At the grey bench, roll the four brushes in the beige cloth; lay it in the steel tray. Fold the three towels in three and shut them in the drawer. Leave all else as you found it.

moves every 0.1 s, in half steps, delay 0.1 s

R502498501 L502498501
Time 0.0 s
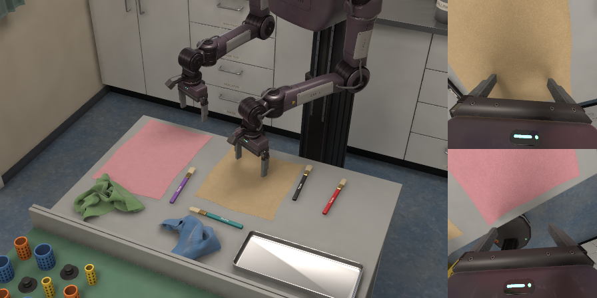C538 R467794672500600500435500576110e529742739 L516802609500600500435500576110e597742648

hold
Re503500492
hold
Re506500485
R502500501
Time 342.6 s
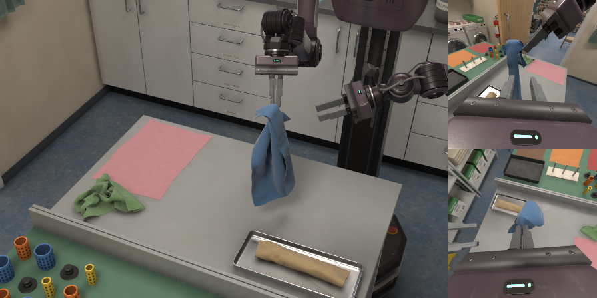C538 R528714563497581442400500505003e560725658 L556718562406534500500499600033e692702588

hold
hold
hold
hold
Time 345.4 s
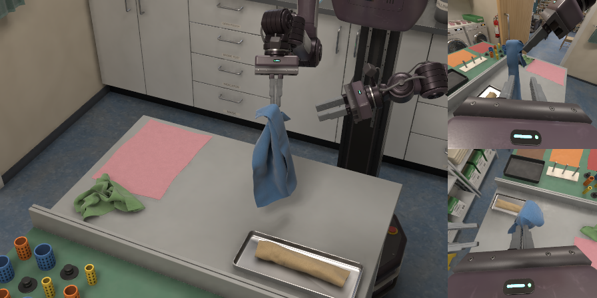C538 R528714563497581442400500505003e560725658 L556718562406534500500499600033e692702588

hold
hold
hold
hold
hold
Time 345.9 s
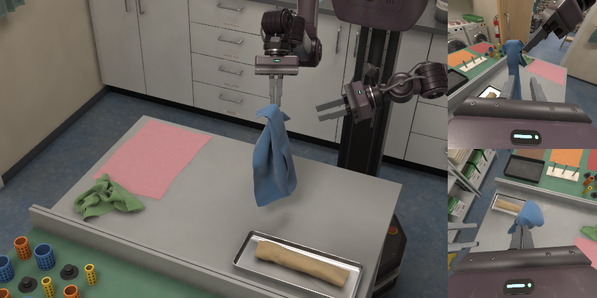C538 R528714563497581442400500505003e560725658 L556718562406534500500499600033e692702588

hold
L474502507500500500497
L449504510500500500493
L440506511
L446508510499500498496e452506488
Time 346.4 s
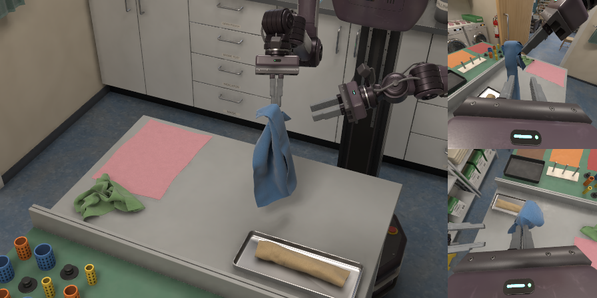C538 R529713563497581442400500505003e560725658 L551719563406534500500499600029e687704587

R497498504 L456508508
R500498504 L464506506
L469508506
L471508502
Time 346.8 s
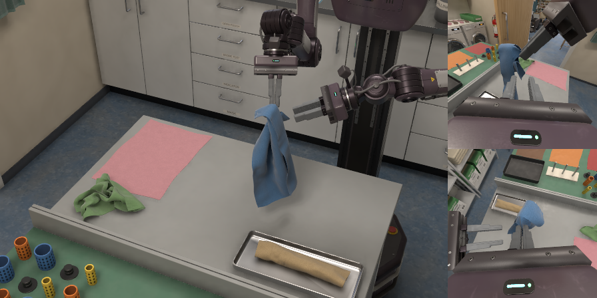C538 R528714563497581442400500505003e560725658 L540721564406535500500500600025e678705585

L473508501
L478508501
hold
L499500503
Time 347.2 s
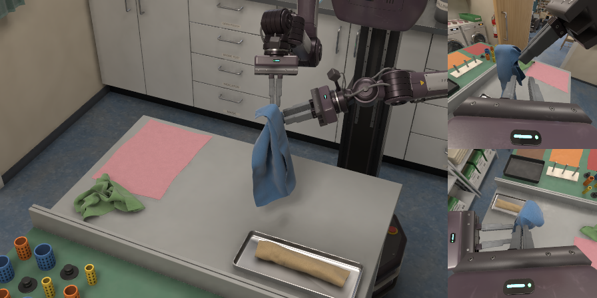C538 R528714563497581442400500505003e560725658 L534723564406535500500500600025e672706585

hold
L502500503
hold
hold
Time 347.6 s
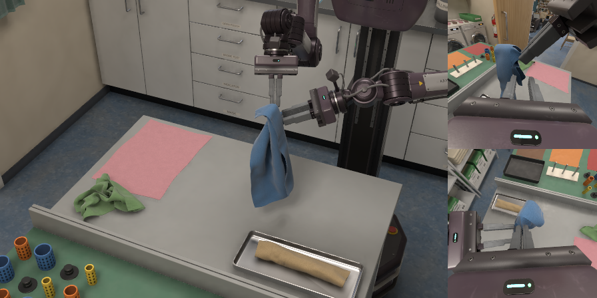C538 R528714563497581442400500505003e560725658 L534723564406535500500500600025e671706585

hold
hold
hold
hold
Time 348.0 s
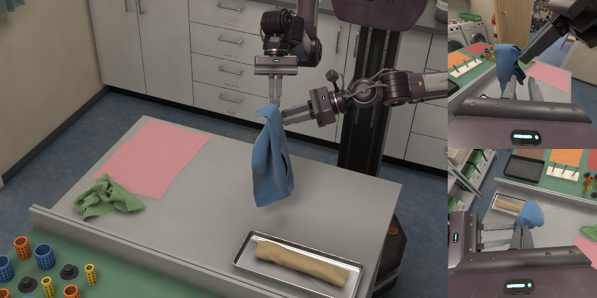C538 R528714563497581442400500505003e560725658 L534723564406535500500500600025e671706585

hold
hold
hold
hold
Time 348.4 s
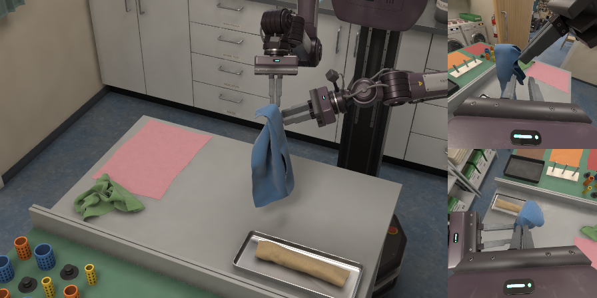C538 R528714563497581442400500505003e560725658 L534723564406535500500500600025e671706585

hold
hold
hold
hold
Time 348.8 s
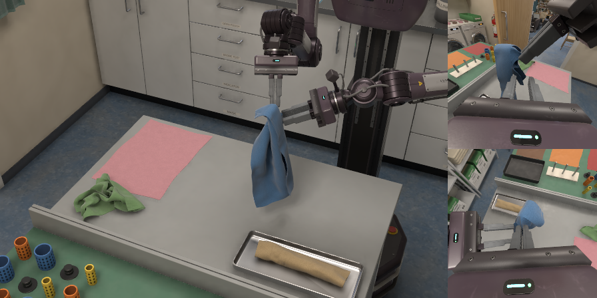C538 R528714563497581442400500505003e560725658 L534723564406535500500500600025e671706585

hold
hold
hold
hold
hold
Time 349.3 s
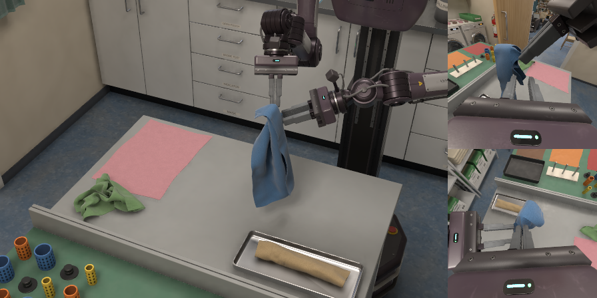C538 R528714563497581442400500505003e560725658 L534723564406535500500500600025e671706585

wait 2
L505500502499500503507
L509504500499500503509
L506506499
L502504499
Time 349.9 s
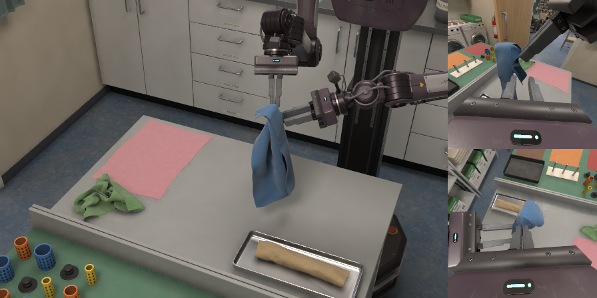C538 R528714563497581442400500505003e560725658 L535724564406534500500500600025e672707585

L497504502
L491504505
L487502505
L486502503
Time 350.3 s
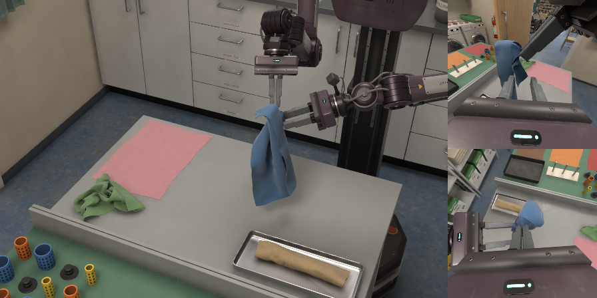C538 R528714563497581442400500505003e560725658 L534725564406534500500500600034e672707585

L492502502
L497500504
hold
hold
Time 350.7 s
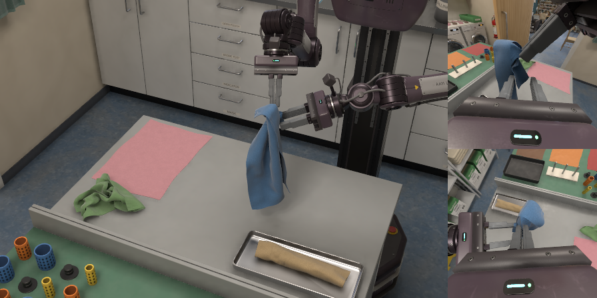C538 R528714563497581442400500505003e560725658 L532726564406534500500500600034e670707585

hold
hold
hold
hold
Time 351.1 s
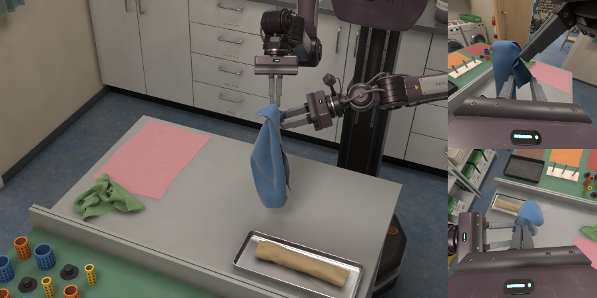C538 R528714563497581442400500505003e560725658 L532726564406534500500500600034e670707585

hold
hold
hold
hold
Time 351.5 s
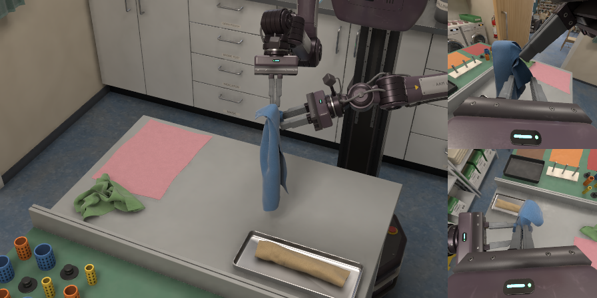C538 R528714563497581442400500505003e560725658 L532726564406534500500500600034e670707585

hold
hold
hold
hold
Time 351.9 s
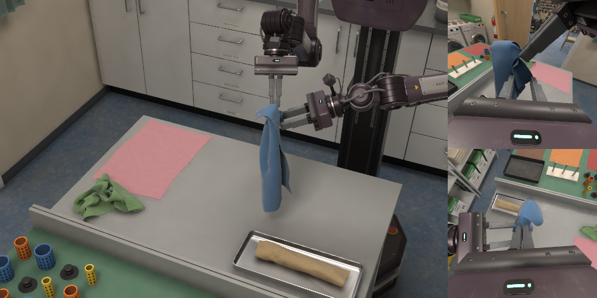C538 R528714563497581442400500505003e560725658 L532726564406534500500500600034e670707585

hold
hold
hold
hold
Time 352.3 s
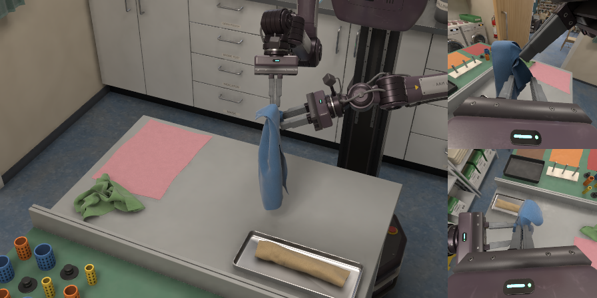C538 R528714563497581442400500505003e560725658 L532726564406534500500500600034e670707585

hold
hold
hold
hold
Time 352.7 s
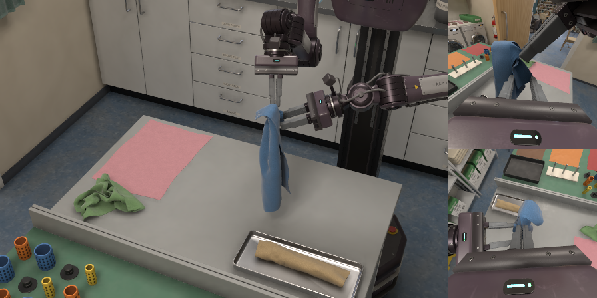C538 R528714563497581442400500505003e560725658 L532726564406534500500500600034e670707585

hold
hold
hold
hold
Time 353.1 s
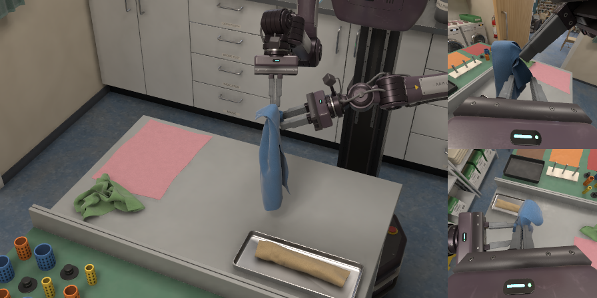C538 R528714563497581442400500505003e560725658 L532726564406534500500500600034e670707585

hold
hold
hold
hold
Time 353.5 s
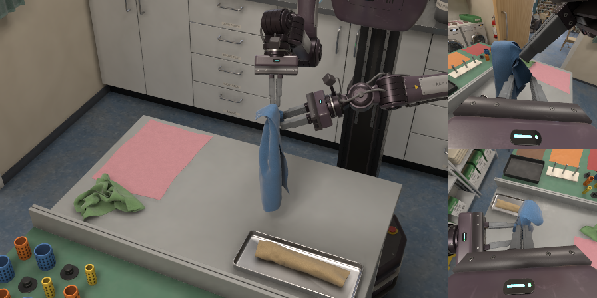C538 R528714563497581442400500505003e560725658 L532726564406534500500500600034e670707585

hold
hold
hold
hold
hold
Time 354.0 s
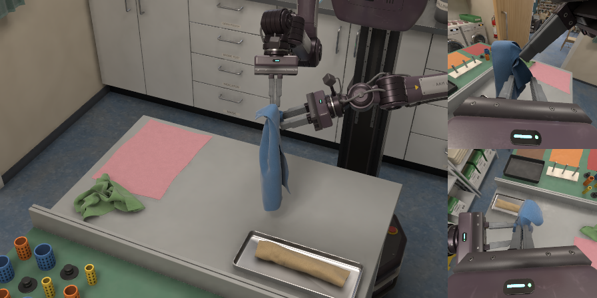C538 R528714563497581442400500505003e560725658 L532726564406534500500500600034e670707585

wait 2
L501498502500500500491
L502498499502500499490
L501498497502500499490
hold
L500498500
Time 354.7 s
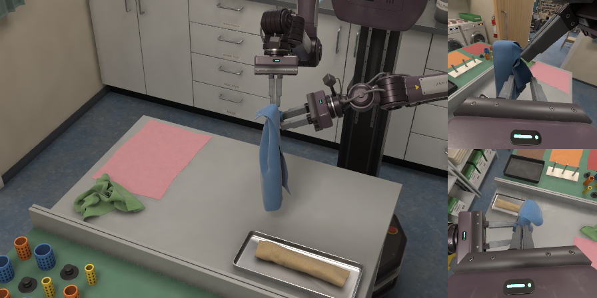C538 R528714563497581442400500505003e560725658 L532726563406534501500499600034e669707585

L501498497500498500490
L501500497500498500490
L500500500500500500493
L501498502500500500493
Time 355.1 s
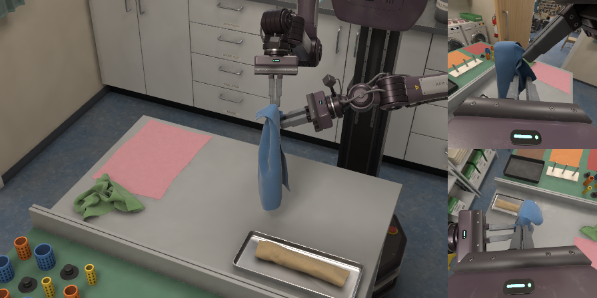C538 R528714563497581442400500505003e560725658 L532726562406534500499499600014e669707585

L501498502500500500495
hold
hold
hold
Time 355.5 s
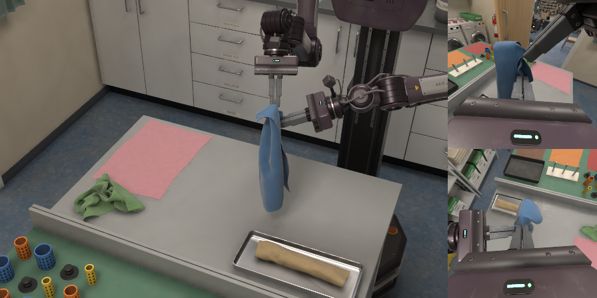C538 R528714563497581442400500505003e560725658 L532726562406534500500499600002e669707585

hold
hold
hold
hold
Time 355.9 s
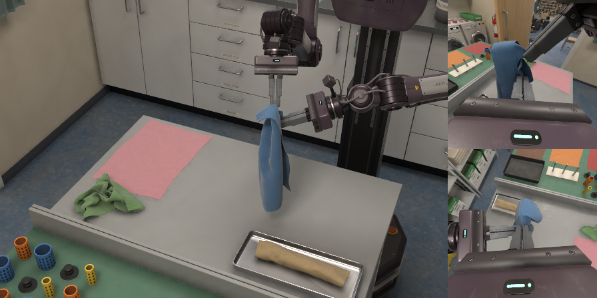C538 R528714563497581442400500505003e560725658 L531726562406534500500499600002e669707585

hold
hold
hold
L506500503
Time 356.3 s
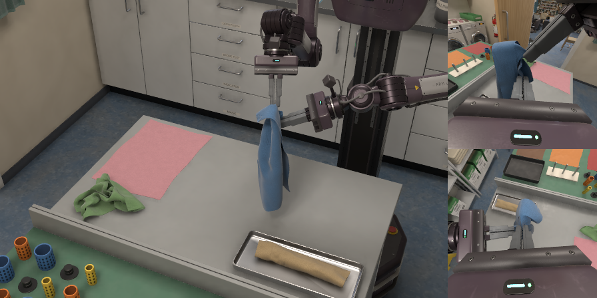C538 R528714563497581442400500505003e560725658 L531726562406534500500499600002e669707585

L511500503
L513500502
L512500500
L512502500
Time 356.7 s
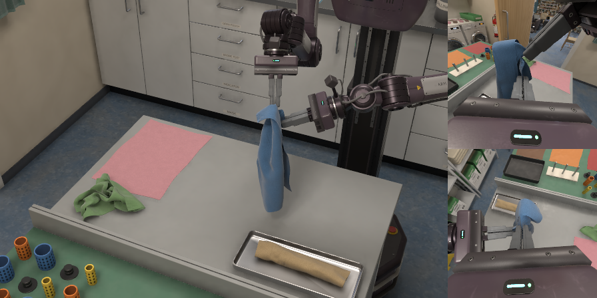C538 R528714563497581442400500505003e560725658 L533726562406534500500499600002e671707585

L513502502
L513500502498502501500
L513500502
L513500502
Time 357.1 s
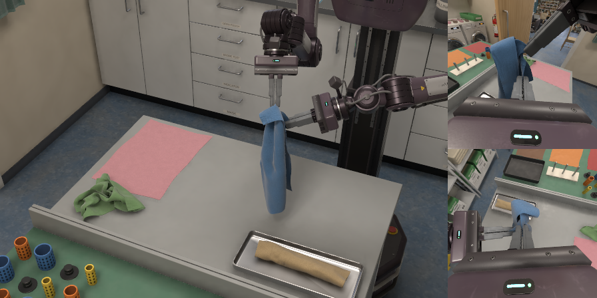C538 R528714563497581442400500505003e560725658 L536727562406534500500499600002e673707586

L513502502
L513502502
L511500503
L511500503
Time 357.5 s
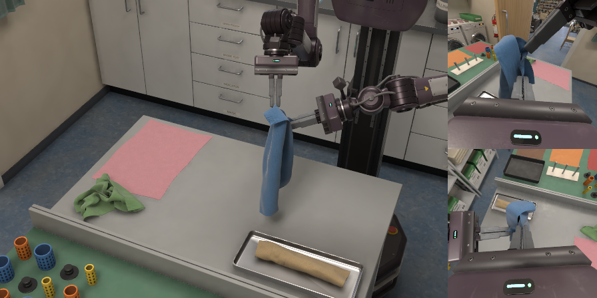C538 R528714563497581442400500505003e560725658 L538727562406534501500499600002e675707586

L508502502
L505502502499500498500
hold
hold
